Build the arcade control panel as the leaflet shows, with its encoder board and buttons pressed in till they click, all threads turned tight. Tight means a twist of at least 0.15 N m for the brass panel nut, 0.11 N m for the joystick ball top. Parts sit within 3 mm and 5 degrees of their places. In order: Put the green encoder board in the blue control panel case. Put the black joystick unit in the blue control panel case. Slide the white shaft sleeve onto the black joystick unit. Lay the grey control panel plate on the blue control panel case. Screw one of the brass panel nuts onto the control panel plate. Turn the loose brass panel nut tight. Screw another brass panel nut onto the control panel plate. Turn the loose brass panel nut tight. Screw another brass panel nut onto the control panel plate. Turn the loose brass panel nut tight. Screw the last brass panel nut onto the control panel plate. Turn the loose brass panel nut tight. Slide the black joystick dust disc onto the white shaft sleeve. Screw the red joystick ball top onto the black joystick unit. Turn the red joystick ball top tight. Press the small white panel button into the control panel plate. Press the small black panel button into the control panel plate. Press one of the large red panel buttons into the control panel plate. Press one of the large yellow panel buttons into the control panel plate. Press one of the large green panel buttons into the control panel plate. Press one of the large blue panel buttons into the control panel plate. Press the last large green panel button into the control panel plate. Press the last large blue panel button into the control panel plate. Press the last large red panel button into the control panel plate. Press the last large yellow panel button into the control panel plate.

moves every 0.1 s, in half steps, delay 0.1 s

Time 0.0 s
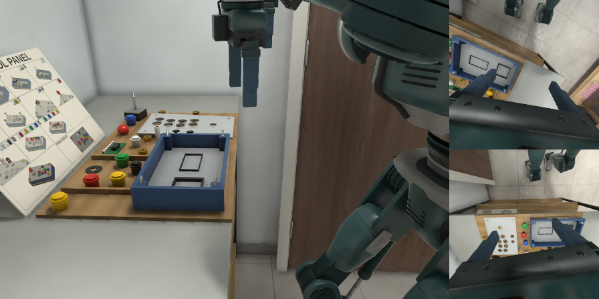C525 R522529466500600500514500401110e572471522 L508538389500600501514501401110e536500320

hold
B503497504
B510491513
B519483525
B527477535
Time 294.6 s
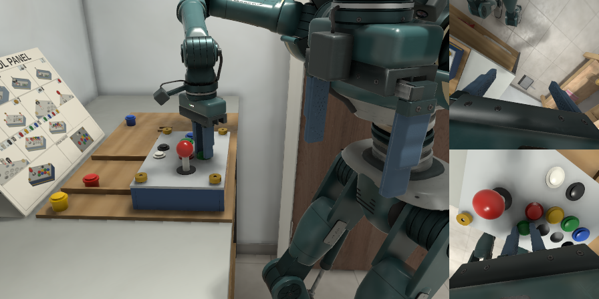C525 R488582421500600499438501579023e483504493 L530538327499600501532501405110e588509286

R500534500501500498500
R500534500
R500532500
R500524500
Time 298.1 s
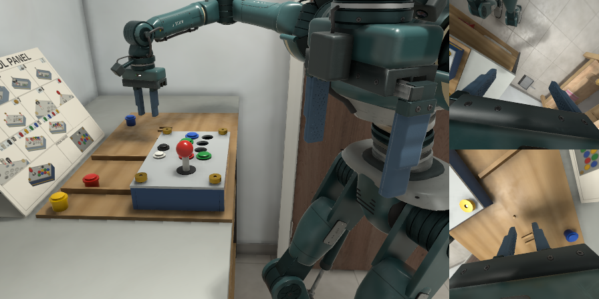C525 R443580486501600501404501529033e503510528 L530538327500600501532501405110e588509286

R436518592502472501500
R434516591501474503500
R438516586501476503500
R451514568502480501500
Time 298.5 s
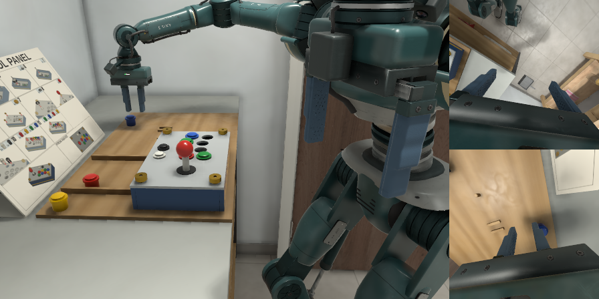C525 R429584506501600502401501510033e500513525 L530538327500600501532501405110e588509286

R463510547502484501500
R480504524
hold
hold
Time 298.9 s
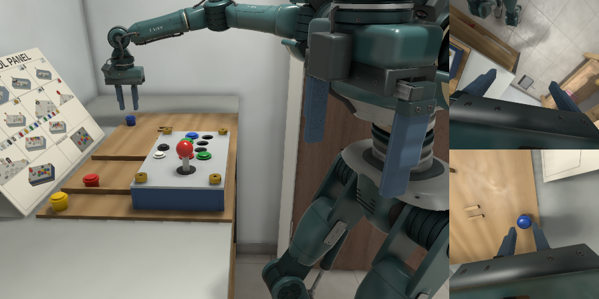C525 R425585513501600502400501503033e497514522 L530538327500600501532501405110e588509286

hold
R499514497
R499526497
R499530497
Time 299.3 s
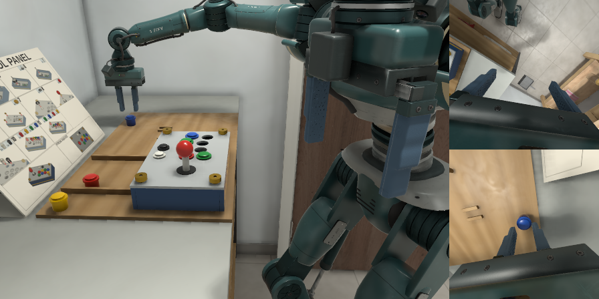C525 R425588513501600503400500503033e497515521 L530538327500600501532501405110e588509286

R500526500497500501500
R500518500
hold
hold
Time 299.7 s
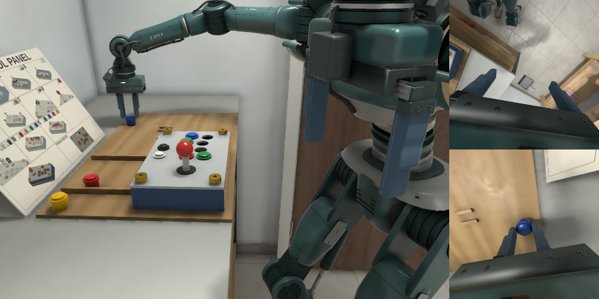C525 R425592512500600501400500503033e497517521 L530538327500600501532501405110e588509286

R500500500500500500467
hold
R500500500
hold
hold
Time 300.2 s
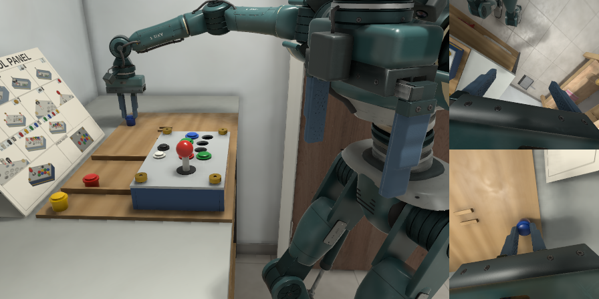C525 R425592512500600501400500503024e497517521 L530538327500600501532501405110e588509286

hold
R500490500
R503480497
R517464477500494500500e513480515
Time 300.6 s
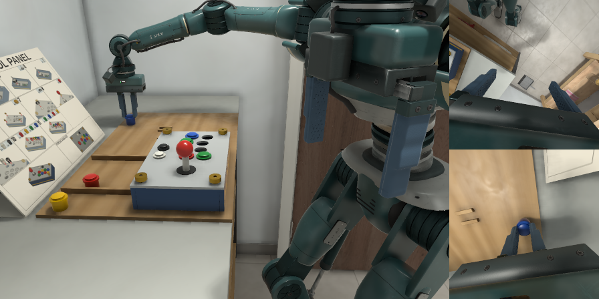C525 R425590512500600501400500503024e497516522 L530538327500600501532501405110e588509286

R535456452500486500500e522474523
R551458433500480500500e528474526
R559468424501476498500e525486522
R562472418501474498500
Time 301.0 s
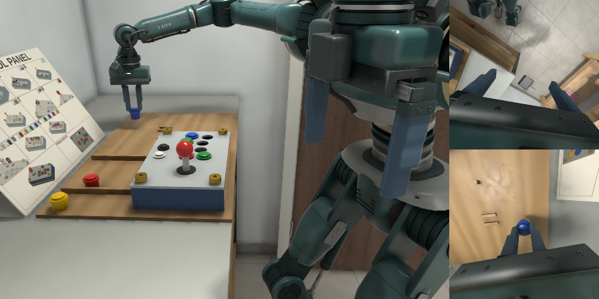C525 R434581499500600502401500490024e503511527 L530538327500600501532501405110e588509286

R564474419499474497500
R562472418498474499500
R562474418498476499500
R562474418498476499500
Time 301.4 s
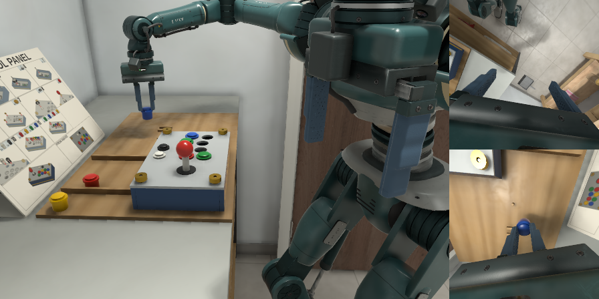C525 R448575481499600501404500471024e505510529 L530538327500600501532501405110e588509286

R562474418499474497500e492482490
R562478418501474498500e484480482
R563484417500474500500e480484477
R564492417498474499500e476484471
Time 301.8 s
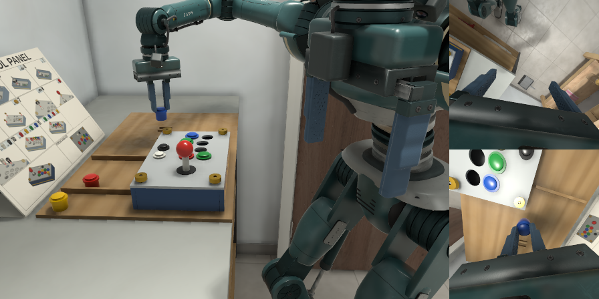C525 R461571463500600501412500453024e502507526 L530538327500600501532501405110e588509286

R563496417498474499500
R563498415498474499500
R563498417498474499500
R564498417498474499500
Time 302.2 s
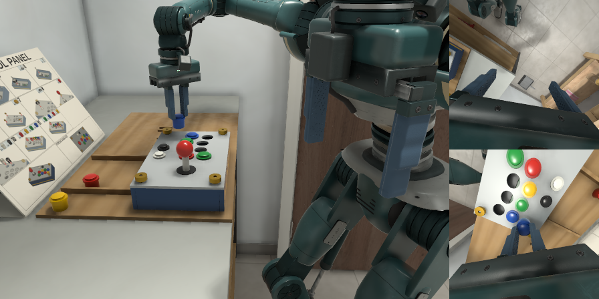C525 R475570445500600500423500437024e495503517 L530538327500600501532501405110e588509286

R560502422501476498500e464478439
R545512439500482500500
R529524461498488499500
R515526483498494499500
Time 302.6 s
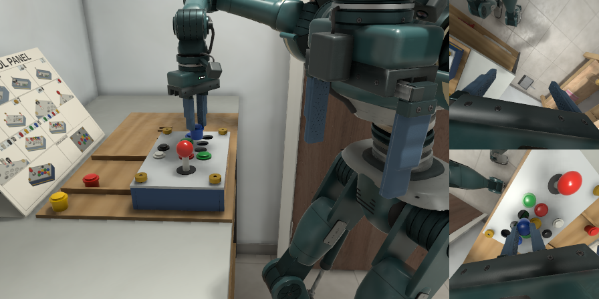C525 R485572431500600500432500426024e488501505 L530538327500600501532501405110e588509286

R503520497
hold
hold
R498500499
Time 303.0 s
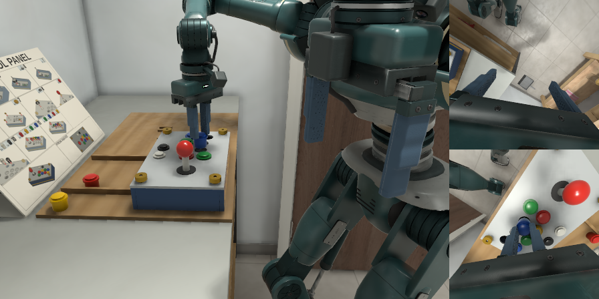C525 R486575431500600499433500426024e488502505 L530538327500600501532501405110e588509286

hold
R500502500
R500506500
R500512500
R500520500
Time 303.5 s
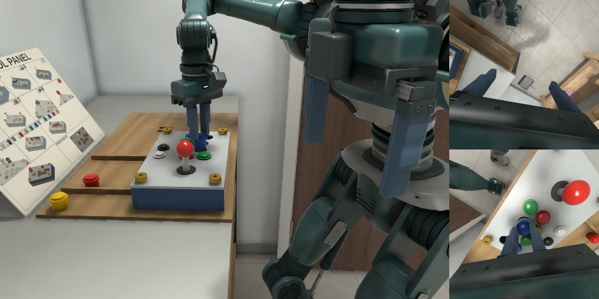C525 R485576431500600499433500426024e488503504 L530538327500600501532501405110e588509286

R499526502
R499518502
hold
hold
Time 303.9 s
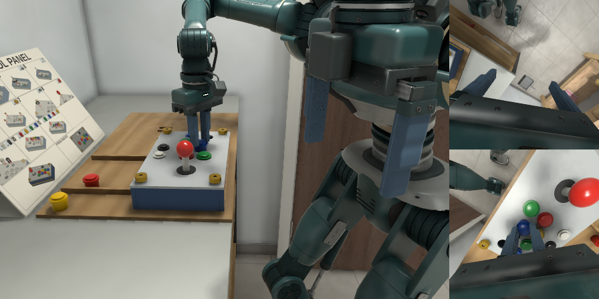C525 R486580431501600499433500426024e487504504 L530538327500600501532501405110e588509286

R498508499
R498518499
R498524499
R498524499
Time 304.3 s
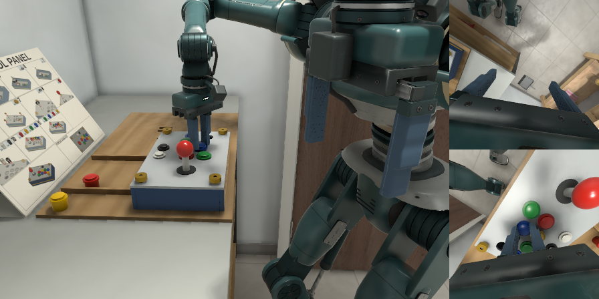C525 R486582431500600499433500426024e487506503 L530538327500600501532501405110e588509286

R498526499
R497534501
R497536501
R497532501
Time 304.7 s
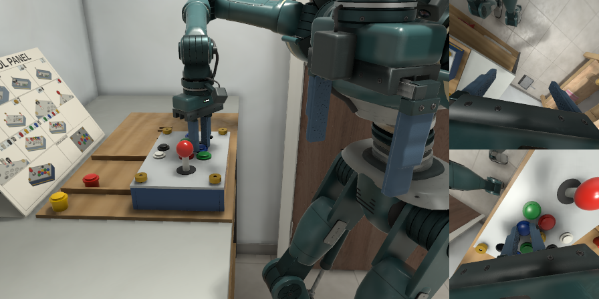C525 R486583431500600500433500426024e486506503 L531538327499600501532501405110e588509286

R498524499
R498516499
R498506499
R498496499
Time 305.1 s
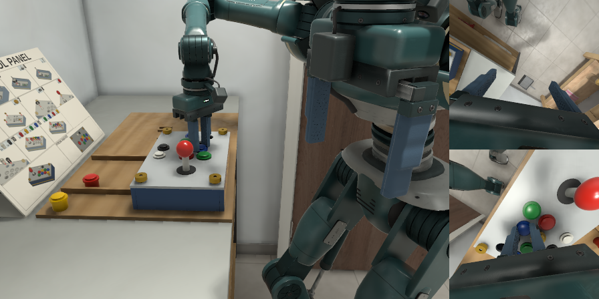C525 R486583431500600500433500426024e486506503 L530538327500600501532501405110e588509286

hold
R498494499
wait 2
R498494499500500500510
R498494499500500500507
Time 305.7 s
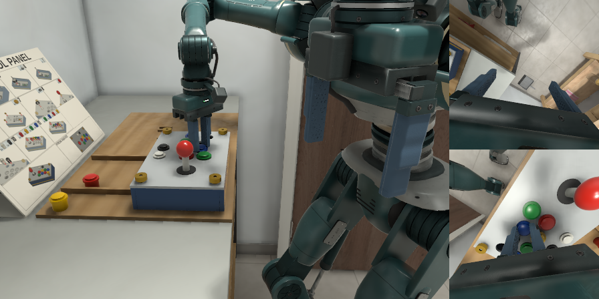C525 R486583431500600500433500426024e487506504 L530538327500600501532501405110e588509286

R500496500
Re501494498
hold
hold
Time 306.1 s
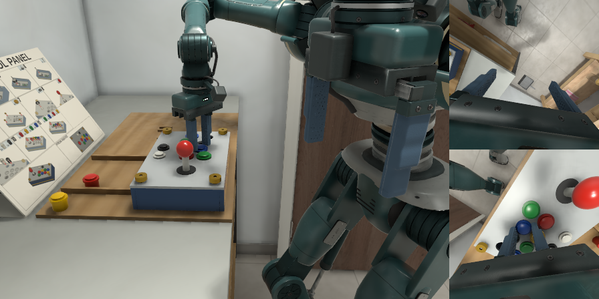C525 R485582431500600499433500426031e487505503 L530538327500600501532501405110e588509286

hold
R500496500
R494492499500502500503
R471482491500512500500
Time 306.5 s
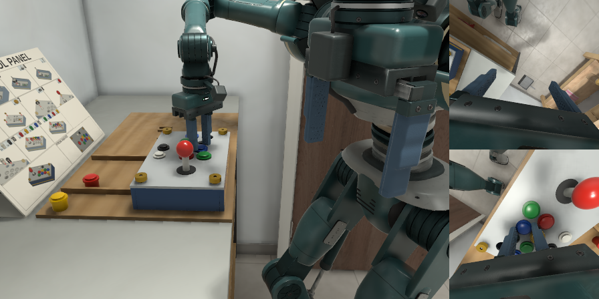C525 R485581431500600499433500426031e487505503 L530538327500600501532501405110e588509286

R444476483500524500500
R417482475500534500500
R400494469501542498500
R392502468500546500500e479504444
